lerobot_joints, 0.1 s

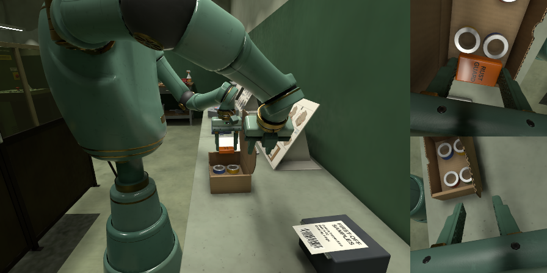R joints 88 49 -114 93 139 -53 -56, 448 -179 184, -5 59 -81, 100 3 -4, 40. L joints 33 13 -54 99 84 -135 18, 372 62 101, -1 1 -100, -100 -1 1, 59. Torso joints 481. Base. Camera 314 -765 419, -3 95 -31, 100 2 -3
{"right_j1.pos": 88.3, "right_j2.pos": 49.2, "right_j3.pos": -114.3, "right_j4.pos": 92.6, "right_j5.pos": 139.1, "right_j6.pos": -52.6, "right_j7.pos": -55.9, "right_grip.pos": 36, "left_j1.pos": 33.0, "left_j2.pos": 13.3, "left_j3.pos": -53.7, "left_j4.pos": 98.6, "left_j5.pos": 83.9, "left_j6.pos": -134.9, "left_j7.pos": 18.4, "left_grip.pos": 53, "t1.pos": 481.1, "forward.pos": 0.0, "left.pos": 0.0, "turn_left.pos": 0.0}

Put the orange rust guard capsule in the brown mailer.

{"right_j1.pos": 88.3, "right_j2.pos": 49.1, "right_j3.pos": -114.3, "right_j4.pos": 92.6, "right_j5.pos": 139.1, "right_j6.pos": -52.6, "right_j7.pos": -55.9, "right_grip.pos": 36, "left_j1.pos": 33.0, "left_j2.pos": 5.8, "left_j3.pos": -56.6, "left_j4.pos": 89.3, "left_j5.pos": 74.4, "left_j6.pos": -127.1, "left_j7.pos": 14.5, "left_grip.pos": 44, "t1.pos": 481.4, "forward.pos": 0.0, "left.pos": -0.1, "turn_left.pos": 0.0}
